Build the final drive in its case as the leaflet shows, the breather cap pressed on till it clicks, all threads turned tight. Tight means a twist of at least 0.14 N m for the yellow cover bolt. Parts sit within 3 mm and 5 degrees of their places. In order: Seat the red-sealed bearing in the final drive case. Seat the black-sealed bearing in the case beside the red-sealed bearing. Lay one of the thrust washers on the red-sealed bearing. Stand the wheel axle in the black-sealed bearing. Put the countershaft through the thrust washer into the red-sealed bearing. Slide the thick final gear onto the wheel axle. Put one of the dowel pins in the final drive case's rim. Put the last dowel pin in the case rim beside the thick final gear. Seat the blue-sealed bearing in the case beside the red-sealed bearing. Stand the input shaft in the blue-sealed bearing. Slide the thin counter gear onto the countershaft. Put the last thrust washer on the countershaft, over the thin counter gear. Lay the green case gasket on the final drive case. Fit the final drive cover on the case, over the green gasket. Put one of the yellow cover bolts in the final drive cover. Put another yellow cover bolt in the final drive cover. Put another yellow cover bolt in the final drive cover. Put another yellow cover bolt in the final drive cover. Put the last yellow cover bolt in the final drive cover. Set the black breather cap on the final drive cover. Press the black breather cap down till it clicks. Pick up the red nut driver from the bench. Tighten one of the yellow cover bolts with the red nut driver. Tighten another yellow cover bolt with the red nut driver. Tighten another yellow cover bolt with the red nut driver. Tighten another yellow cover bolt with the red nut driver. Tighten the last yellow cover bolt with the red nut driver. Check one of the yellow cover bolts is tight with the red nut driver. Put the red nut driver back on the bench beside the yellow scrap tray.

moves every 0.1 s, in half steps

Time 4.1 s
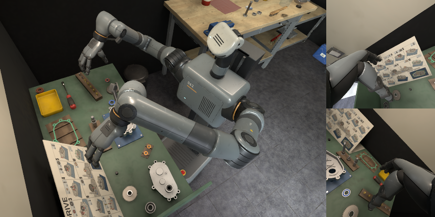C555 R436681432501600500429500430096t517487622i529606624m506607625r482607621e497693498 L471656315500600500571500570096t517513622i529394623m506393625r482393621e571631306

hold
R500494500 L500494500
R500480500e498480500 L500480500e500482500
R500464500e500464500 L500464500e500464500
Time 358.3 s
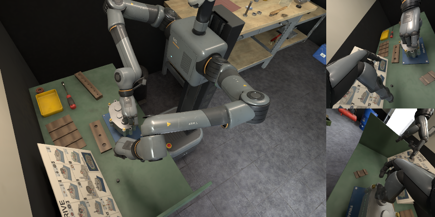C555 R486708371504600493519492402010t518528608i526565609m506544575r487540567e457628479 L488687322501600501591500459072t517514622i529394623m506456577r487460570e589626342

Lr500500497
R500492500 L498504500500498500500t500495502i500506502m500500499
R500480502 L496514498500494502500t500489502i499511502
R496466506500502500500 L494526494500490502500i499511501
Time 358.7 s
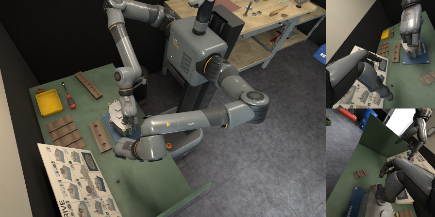C555 R486706371504600493519492402010t518528608i526565609m506544575r487540567e457627480 L487688322500600501592500461064t517509623i528400625m506456575r487460567e589626342

R489452511 L491534491500484502500t500490500i499511499
R474448524502506500500 L487542491500478502500t500491497i499509495
R453456543504514500500e502468552 L485550491500474502500t500489491i499511488
R438470557504518500500e501474564 L483560487500472502500t500487485i499512485
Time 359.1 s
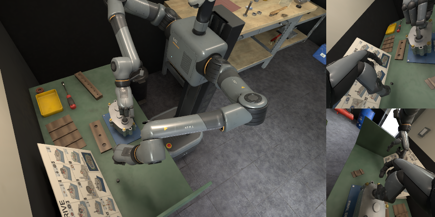C555 R480696377504600494513493401010t518528608i526565609m506544575r487540567e458621488 L485698319499600501597501476042t517495621i527415621m506456575r487460567e588628341

R427486565504518500500e499486570 L479570484498472504500t500489486i499510488
R423496568504516502500 L477578482498470504500t500490492i499510495
R423500568506516502500 L477580482500468504500t500490497i499510499e462502497
R425510569506514500500 L477580482500468504500i500505500e452496500
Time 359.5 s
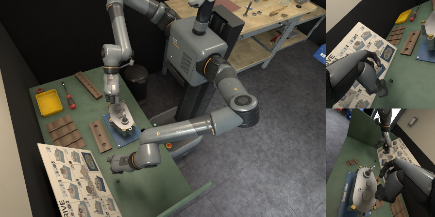C555 R463694391502600496500496400010t518528608i526565609m506544575r487540567e457620503 L480714316498600501600502498022t517481608i526429609m506456575r487460567e582629340

R427522567504512500500 L477578480500468504500t500497500i500505500e448504500
R433534561504512502500 L481570481500472504500e454512499
R444538550504510502500 L485554485500476504500t500499500e472520496
R455538541502510502500 L487544491500478504500t500498500e493540489
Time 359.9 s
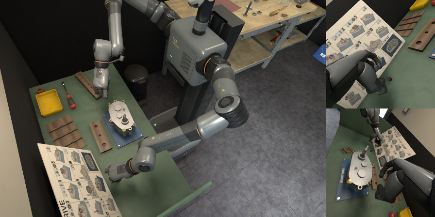C555 R449701405501600498491499400010t518528608i526565609m506544575r487540567e457623514 L476729312496600500598504520016t517477608i526433609m506456575r487460567e572632339

R461536535502510502500 L489542491502480504500t500497500
R463534533502508500500 L489540487502480504500t500500499i500502499m500500499r500500499
R470526526502506500500 L491532489500484504500t500498500i500500499
R478520520502504500500 L495524492500488502500t500499500i500499500
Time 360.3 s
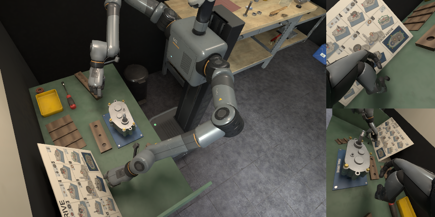C555 R441708412500600500485500401010t518528608i526565609m506544575r487540567e457626518 L473738311494600501594505533014t517475607i526435609m506456575r487460566e573644337

R489510509 L498510494500494502500
L500502498r500500501
hold
hold
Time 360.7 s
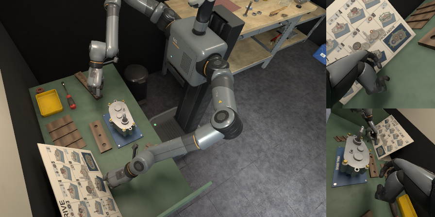C555 R439709413500600500484500401010t518528608i526565609m506544575r487540567e457627519 L473739310493600500593506536013t518474608i526433609m506456575r487460567e573646336

L500512500
L500524500
L502532500
L502532498
